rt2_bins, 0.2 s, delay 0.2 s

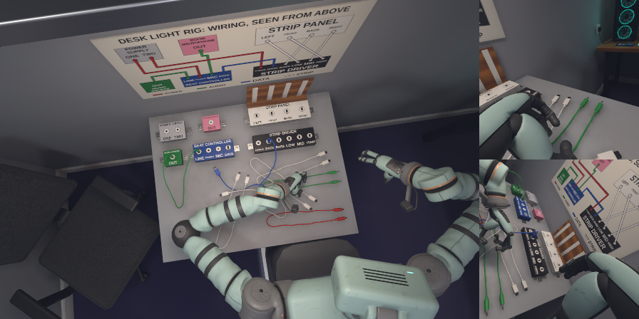R 420 -168 255, 0 1 -100, 82 58 0, 81, tips 13 -10 103, 18 89 104, 3 90 105. L 407 14 69, -30 -50 -81, -86 51 1, 14, tips 15 -21 90, 15 -58 91, 6 -36 62. Base. Camera 355 237 1150, 17 -1 -99, -14 -99 -2

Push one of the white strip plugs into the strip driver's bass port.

0 128 128 128 128 128 128 0 128 128 128 128 128 128 128 128 128 124 125 116 128 127 122 211 128 128 128 128 128 128 128 128 128 128 128 128
